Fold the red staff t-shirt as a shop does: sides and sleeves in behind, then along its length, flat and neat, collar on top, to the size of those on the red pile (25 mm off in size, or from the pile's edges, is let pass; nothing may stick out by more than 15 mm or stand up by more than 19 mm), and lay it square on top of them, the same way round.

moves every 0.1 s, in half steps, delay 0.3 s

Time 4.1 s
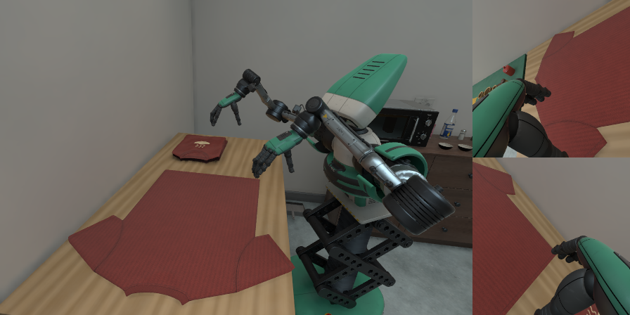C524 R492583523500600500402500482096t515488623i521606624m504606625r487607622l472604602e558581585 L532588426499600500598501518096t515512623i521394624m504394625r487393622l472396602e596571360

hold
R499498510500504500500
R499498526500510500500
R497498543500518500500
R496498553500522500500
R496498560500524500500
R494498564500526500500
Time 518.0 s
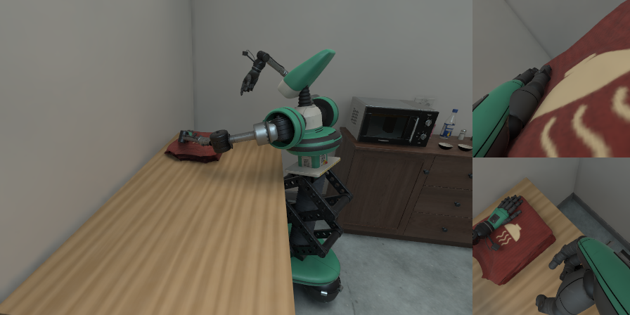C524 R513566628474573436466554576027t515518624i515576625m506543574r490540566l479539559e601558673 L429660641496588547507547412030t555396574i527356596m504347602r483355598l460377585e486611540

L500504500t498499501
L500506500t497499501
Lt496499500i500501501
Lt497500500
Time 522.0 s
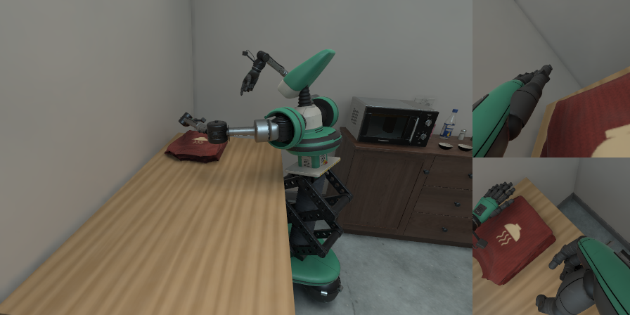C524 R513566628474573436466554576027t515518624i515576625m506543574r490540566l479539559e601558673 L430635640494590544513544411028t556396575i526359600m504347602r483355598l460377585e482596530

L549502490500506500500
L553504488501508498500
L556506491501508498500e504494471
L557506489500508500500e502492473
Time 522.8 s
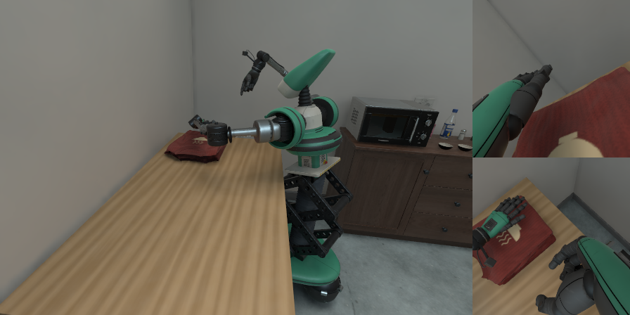C524 R513566628474573436465554576027t515518624i515576625m506543574r490540566l479539559e601558673 L449636637497589545505545411028t556396575i526359600m504347602r483355598l460377585e483594518

L566514491501508498500
L563514491500508500500
L559518493500506500500
L549518495501504498500
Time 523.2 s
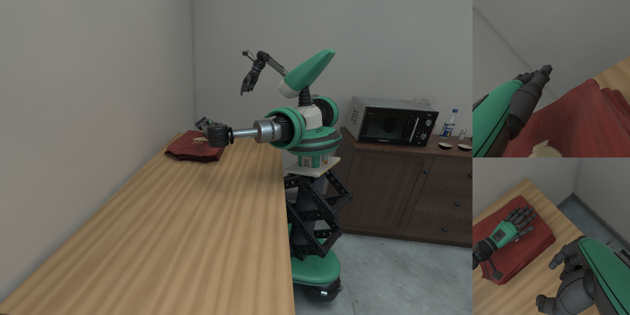C524 R513566628474573436466554576027t515518624i515576625m506543574r490540566l479539559e601558673 L463638635500589546499546411028t556396575i526359600m504347602r483355598l460377585e484594513

L541520496501504498500
L530526497
L521530497e499498502
L515532498e499500504
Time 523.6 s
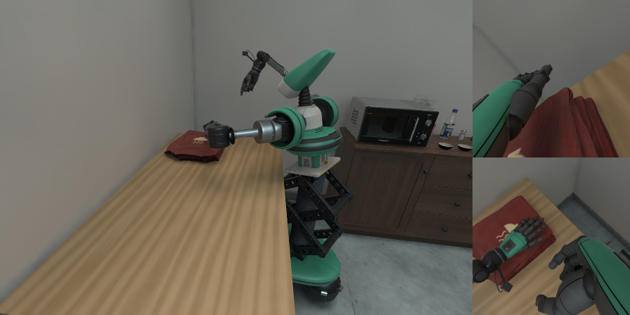C524 R513566628474573436466554576027t515518624i515576625m506543574r490540566l479539559e601558673 L475641634502589546495546412028t556396575i526359600m504347602r483355598l460377585e485594510

L511530499e499506504
L507520501e500508503
L503508500e500504500
hold
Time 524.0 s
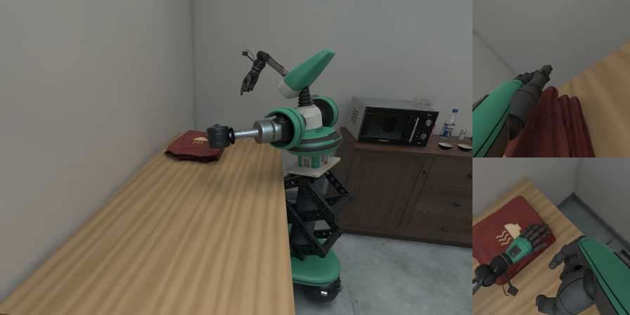C524 R513566628474573436466554576027t515518624i515576625m506543574r490540566l479539559e601558673 L479647634503588547494547412028t556396575i526359600m504347602r483355598l460377585e485594510

hold
hold
hold
L498502499
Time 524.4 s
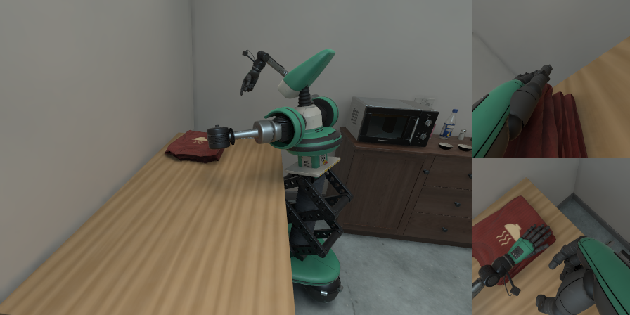C524 R513566628474573436466554576027t515518624i515576625m506543574r490540566l479539559e601558673 L480649634503588547494547412028t556396575i526359600m504347602r483355598l460377585e485595510

L497506497
L497510497
L497510497502498501500
L498512499
L500512500500500500500
L500510500
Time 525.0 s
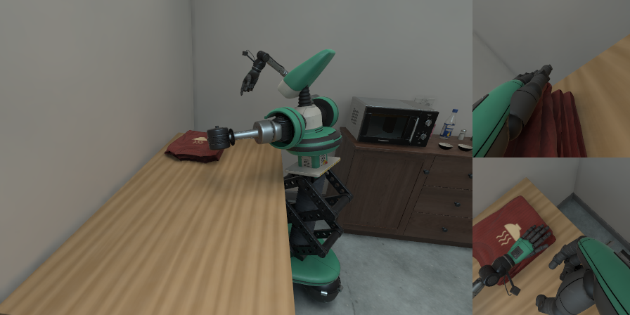C524 R513566628474573436466554576027t515518624i515576625m506543574r490540566l479539559e601558673 L480651633503589546494547412028t556396575i526359600m504347602r483355598l460377585e485596510

L500510500
L500512500
L500512500
L500512500
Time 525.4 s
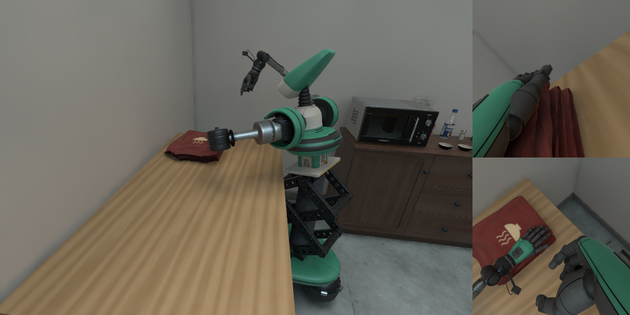C524 R513566628474573436466554576027t515518624i515576625m506543574r490540566l479539559e601558673 L480653633503588547494547412028t556396575i526359600m504347602r483355598l460377585e485598510

L500510500
L502508501
L502508501
L500508500
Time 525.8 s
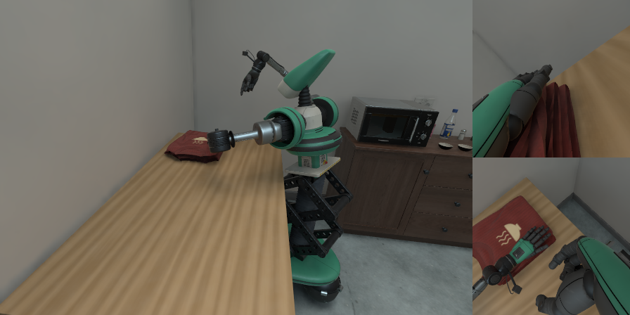C524 R513566628474573436466554576027t515518624i515576625m506543574r490540566l479539559e601558673 L479656633503588547494547412028t556396575i526359600m504347602r483355598l460377585e485599510

L500506500
L500506500
L500506500
hold
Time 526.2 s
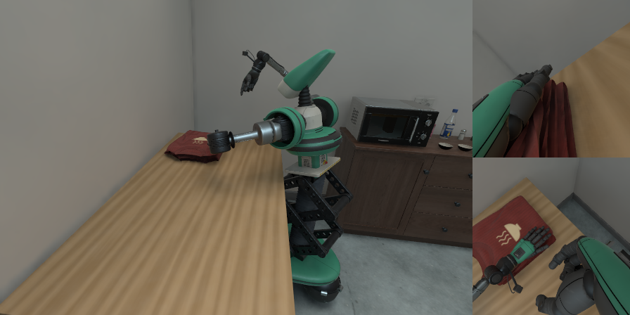C524 R513566628474573436466554576027t515518624i515576625m506543574r490540566l479539559e601558673 L480657633503588547494547412028t556396575i526359600m504347602r483355598l460377585e485601511

Li501497496
Li501496495
Li501496494
Li501496494
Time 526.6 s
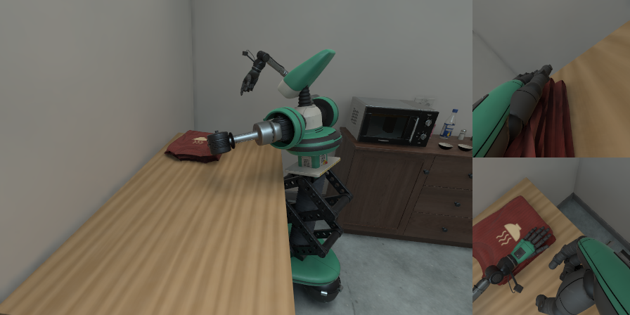C524 R513566628474573436466554576027t515518624i515576625m506543574r490540566l479539559e601558673 L479659633503588547495547412028t556396575i526359600m504347602r483355598l460377585e485601511

L500502500i500498497
L501504498i500499498
L501504498
L500504500i500499498
L500504500i500497496
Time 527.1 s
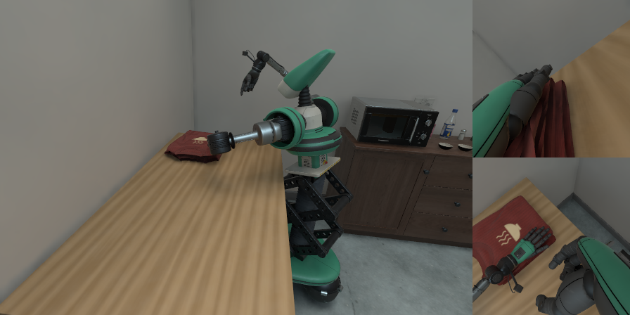C524 R513566628474573436466554576027t515518624i515576625m506543574r490540566l479539559e601558673 L479659633503588547494547412029t556396575i527357598m504347602r483355598l460377585e485601511

L500504500
L500504500i500497495
L500506500i500497494
Li500497495
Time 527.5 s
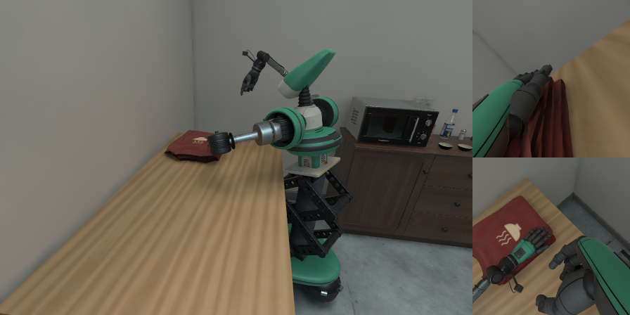C524 R513566628474573436466554576027t515518624i515576625m506543574r490540566l479539559e601558673 L479659633503588547494547412029t556396575i527358599m504346602r482355597l460377585e485602511

L503506500i500497494
Li501497493
L500506500i501496492
Li501496491m501501501
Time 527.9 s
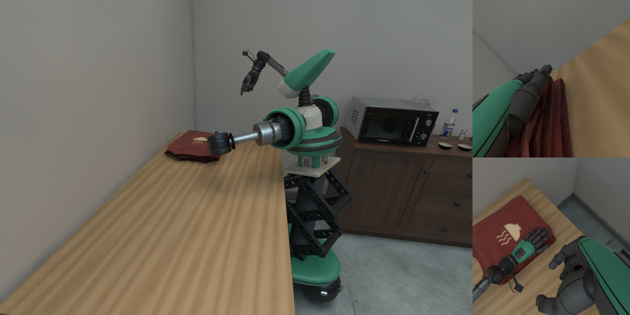C524 R513566628474573436466554576027t515518624i515576625m506543574r490540566l479539559e601558673 L479660633503588547494547412030t556396575i526357597m504346602r482355597l460377585e486602511

Lt500500499i500501501
Li500502504
Li500503506l500501501
Li500502504r499501501
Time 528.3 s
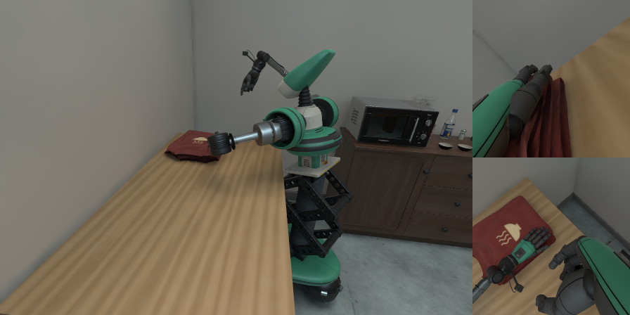C524 R513566628474573436466554576027t515518624i515576625m506543574r490540566l479539559e601558673 L479660633502588547494547412032t556396575i527353590m504346601r483355597l460377585e486603511

Li500502503
L500500500i499502503m501501502
L500498500t500500501r500501501l499501501
L503496500i499501502
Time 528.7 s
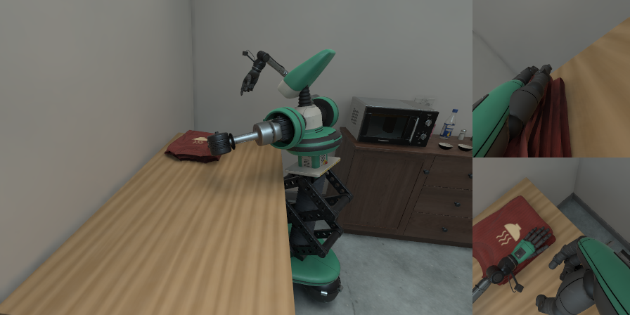C524 R513566628474573436466554576027t515518624i515576625m506543574r490540566l479539559e601558673 L479660633502588547494547412031t555396574i527355594m504346601r483355597l460377585e486603511

L503492500r500501501
L501486498i500501501m500501500
L500478500
L500472500i500500499m500500499r500499500l501499500
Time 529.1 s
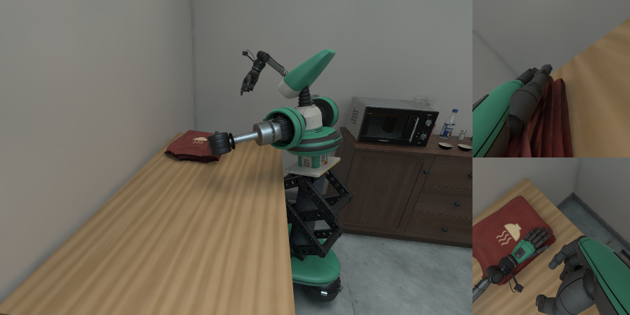C524 R513566628474573436466554576027t515518624i515576625m506543574r490540566l479539559e601558673 L479659633502588547494547412030t556396574i527356597m505347602r482355598l460378585e485602511

L500466500
L501462498m499499499
L500460494r500500499l500500499
L499460489497500500500r500499498l499499498
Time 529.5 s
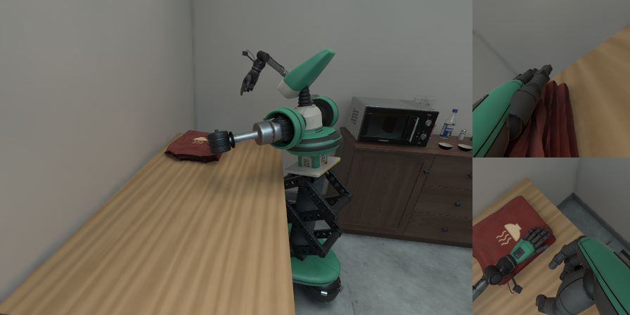C524 R513566628474573436466554576027t515518624i515576625m506543574r490540566l479539559e601558673 L479656633503588547494547412029t556396575i526358598m505348603r482356598l460378586e485600510

L500456484r500500499
L499450480496500502500l500499498
L498448477r500501501e507470474
L497444476496500502500
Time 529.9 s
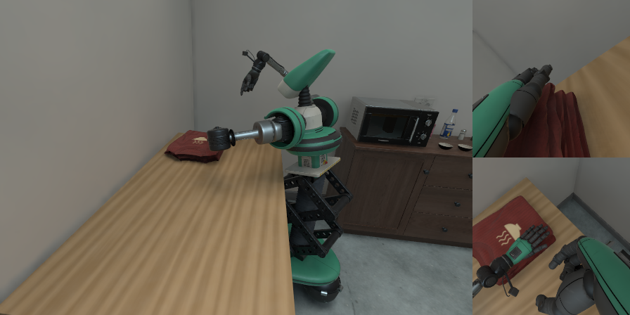C524 R513566628474573436466554576027t515518624i515576625m506543574r490540566l479539559e601558673 L479648632503589546494546412029t556396575i526357597m504347602r482355597l460378586e485595508

L497444473495500503500
L496442468493498505500
L496440462493498505500
L496438459493498505500
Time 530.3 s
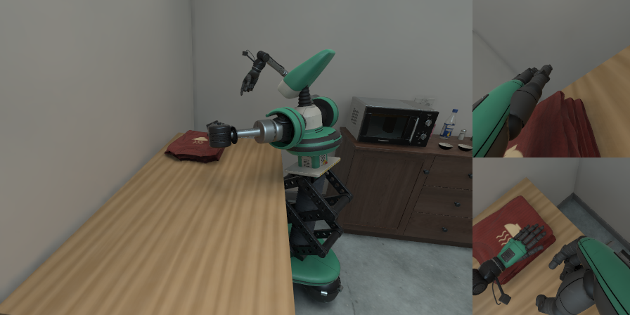C524 R513566628474573436466554576027t515518624i515576625m506543574r490540566l479539559e601558673 L479637628502590544494544411029t556396575i526357597m504347602r482355597l461379588e487590503

L494438455492498506500
L492438451491498508500
L492436448491498511500
L491436444491498511500
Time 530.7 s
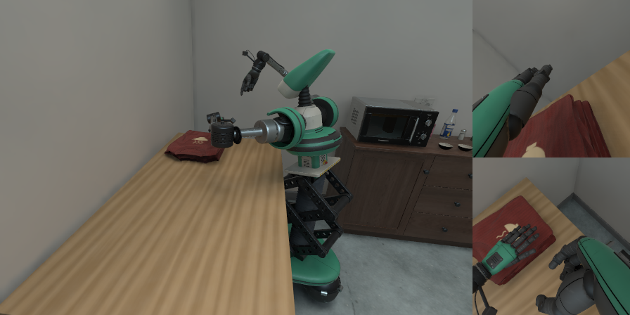C524 R513566628474573436465554576027t515518624i515576625m506543574r490540566l479539559e601558673 L478625620498591540494540409029t556396575i526357597m504347602r482355597l461379588e490587496

L489436443488498511500
L490438441488498511500
L490438441488500511500
L492438440489500512500
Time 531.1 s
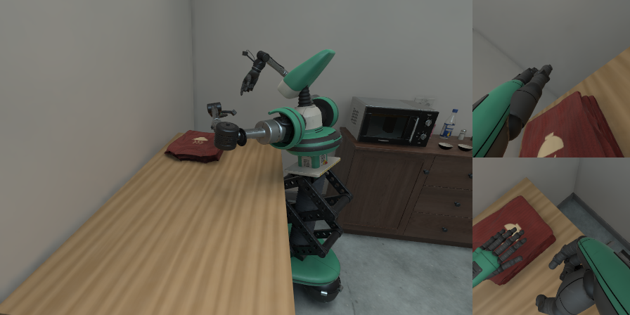C524 R513566628474573436465555576027t515518624i515576625m506543574r490540566l479539559e601558673 L476612609491593535493534406029t556396575i526357597m504347602r482355597l461379588e494585489

L490438441489500512500
L490440441489498512500
L492442442488500511500
L493444441488500511500
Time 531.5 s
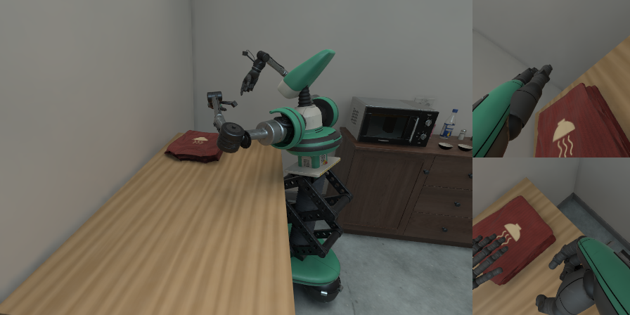C524 R513566628474573436466555576027t515518624i515576625m506543574r490540566l479539559e601558673 L473600597483595527492526404029t556396575i526357597m504347602r482355597l461379588e498585483

L492446442491500511500
L492446442491500511500
L492448442491500511500
L491450444491500511500
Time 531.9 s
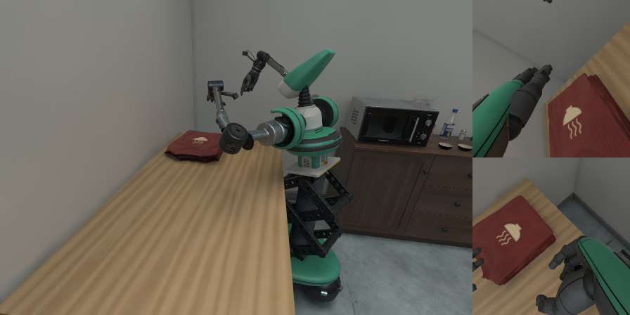C524 R513566628474573436466554576027t515518624i515576625m506543574r490540566l479539559e601558673 L471588584475595520491518402029t556396575i526357597m504347602r482355597l461379588e501584480

L491454447492502509500
L492458448491502508500
L494460449492500509500
L494462452493500508500
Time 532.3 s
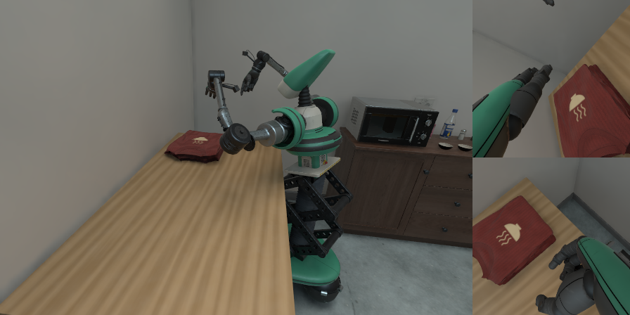C524 R513566628474573436466554576027t515518624i515576625m506543574r490540566l479539559e601558673 L469577572468594515490512401029t556396575i526357597m504347602r482355597l461379588e502584479

L496466456493500508500
L495468461493500508500
L495474464495500506500
L497478470496500505500
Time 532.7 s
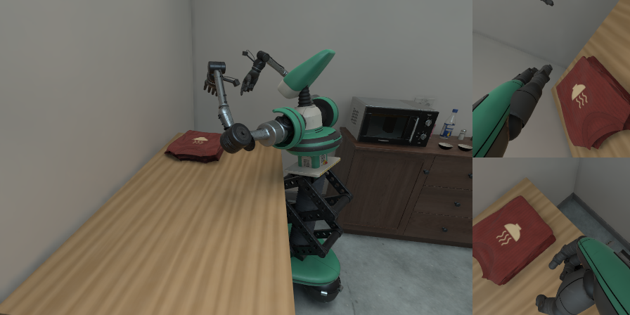C524 R513566628474573436466554576027t515518624i515576625m506543574r490540566l479539559e601558673 L468569562463592510489507401029t556396575i526357597m504347602r482355597l461379588e503583478

L499488483
L500494494
hold
hold
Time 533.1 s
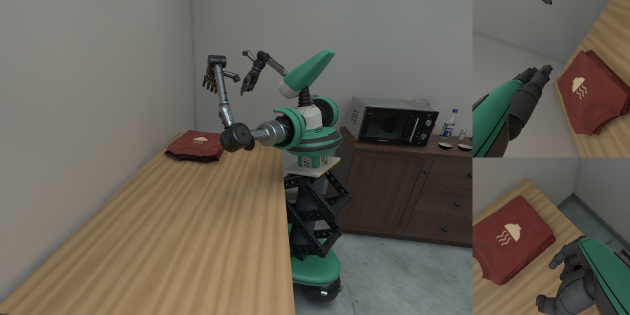C524 R513566628474573436466554576027t515518624i515576625m506543574r490540566l479539559e601558673 L467564554459591507488503401029t556396575i526357597m504347602r482355597l461379588e503582479

Lt501500500l500499499
Lt518513505i499502503m500502502
Lt530543520i497507506m500506504r502503502
Lt518577535i496511508m500516506r503504503l503499499
Lt481601537i496509507m500516504r504510506l507498498
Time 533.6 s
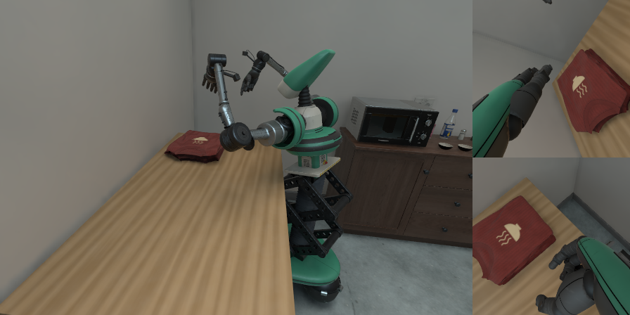C524 R513566628474573436466554576027t515518624i515576625m506543574r490540566l479539559e601558673 L467563553458591507488502401029t556396575i526357597m504347602r482355597l461379588e503582479

Lt438600517i497507504m500515502r504511505l508497497
Lt441569499m500508500
Lt460537490
Lt484514491
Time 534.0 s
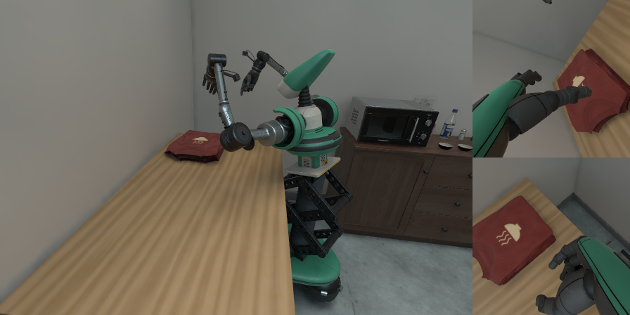C524 R513566628474573436466554576027t515518624i515576625m506543574r490540566l479539559e601558673 L467563553458591507488502401086t579465609i523367605m504362608r485360601l464378587e503582479

Lt493505495
Lt496502497
L499502502t498501499
L492508506498494499500
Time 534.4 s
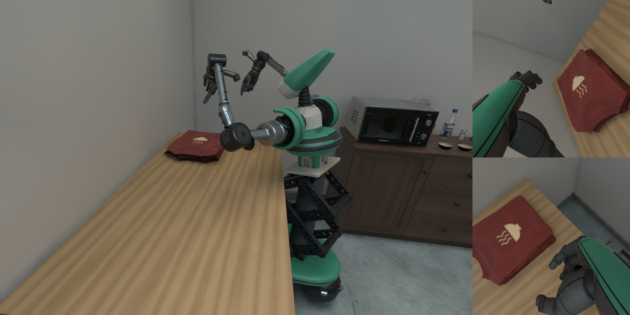C524 R513566628474573436466554576027t515518624i515576625m506543574r490540566l479539559e601558673 L467563553459591507488502401096t519535610i521371607m504370608r488369604l469377586e503582479

L485514511498488496500t500500499
L483516514498486496500
L481520515498484493500
L480522517498482493500
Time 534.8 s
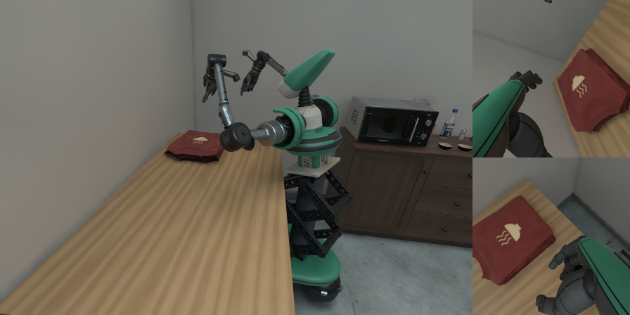C524 R513566628474573436466554576027t515518624i515576625m506543574r490540566l479539559e601558673 L466564554459591506490502401096t515536607i521371607m504370608r488369604l470377586e503582479

L479524518498480493500
L477524520497480495500
L476526521497480495500
L473528522498478493500
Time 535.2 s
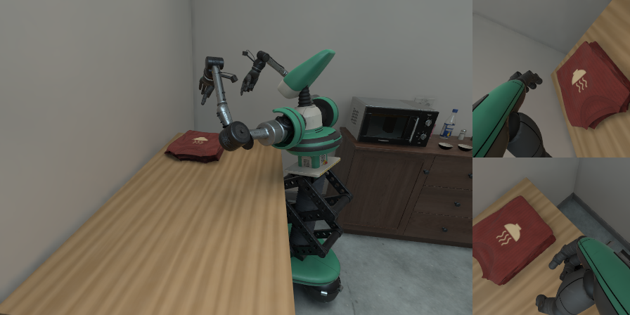C524 R513566628474573436466554576027t515518624i515576625m506543574r490540566l479539559e601558673 L462568557463593500501501400096t515536606i521371607m504370608r488369604l470377586e501582480

L472530523498476493500
L470530525497476492500
L472532526497476492500
L472534526498474490500
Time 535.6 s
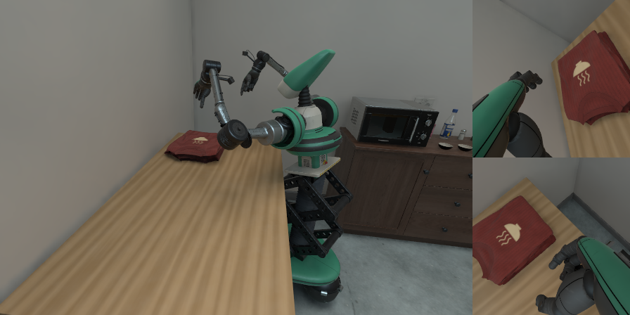C524 R513566628474573436466554576027t515518624i515576625m506543574r490540566l479539559e601558673 L457573561468594493516498401096t515536606i521371607m504370608r488369604l470377586e499581483

L471534527499472492500
L469534526499472492500
L469536526499472492500
L471536527499472492500
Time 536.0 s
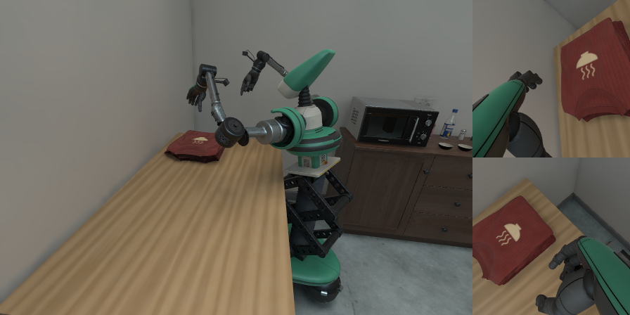C524 R513566628474573436466554576027t515518624i515576625m506543574r490540566l479539559e601558673 L451580565476596486533495406096t515536606i521371607m504370608r488369604l470377586e496580487

L471536527501472490500
L471534530502472491500
L471534530502470491500e486494528
L472534529502470491500e486494525
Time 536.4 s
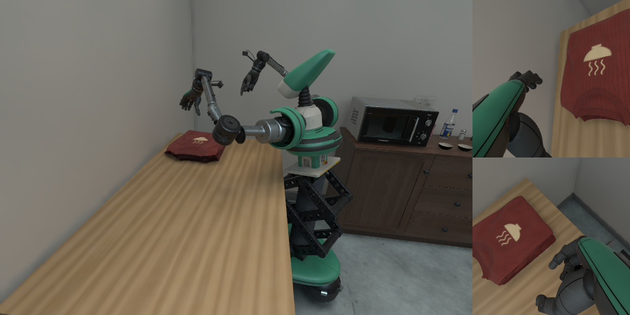C524 R513566628474573436466554577027t515518624i515576625m506543574r490540566l479539559e601558673 L445588571486597482551491414096t515536606i521371607m504370608r488369604l470377586e493580492

L473532527504472493500e486494525
L473536527505472491500
L472534529505472491500
L474534530505472491500
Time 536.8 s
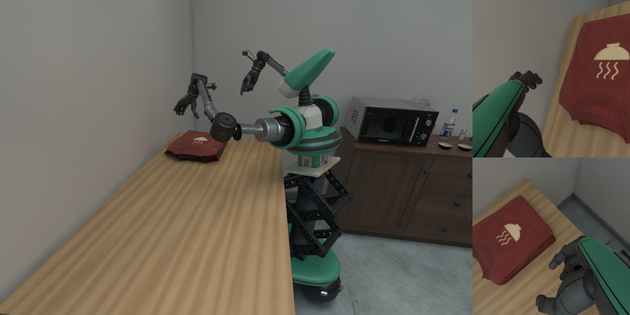C524 R513566628474573436465554576027t515518624i515576625m506543574r490540566l479539559e601558673 L440595577497598482567488426096t515536606i521371607m504370608r488369604l470377586e490579498

L476536527504474493500
L475536526505474494500
L476538524507476492500
L476538524507476492500
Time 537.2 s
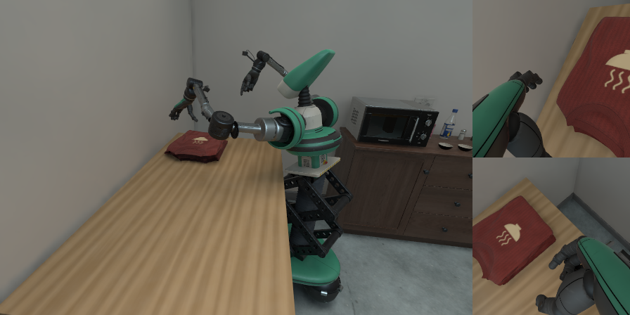C524 R513566628474573436466554576027t515518624i515576625m506543574r490540566l479539559e601558673 L434603583507599485579486440096t515536606i521371607m504370608r488369604l470377586e487579504

L477538523505478494500
L480540523504480495500
L482542521505480497500
L483542520507482495500
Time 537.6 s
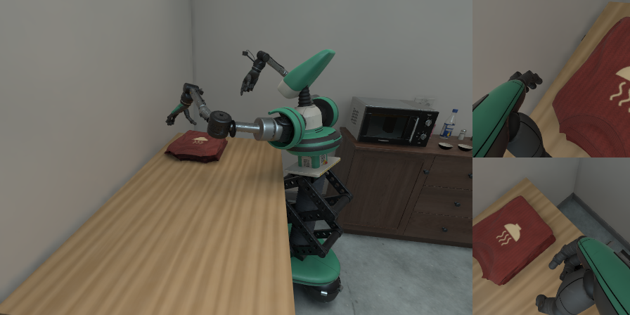C524 R513566628474573436466554576027t515518624i515576625m506543574r490540566l479539559e601558673 L430611588515599491587483455096t515536606i521371607m504370608r488369604l470377586e485580510

L483542517507482495500
L484542515504484495500e497506516
L485542514503486497500e497504516
L487536515504486498500
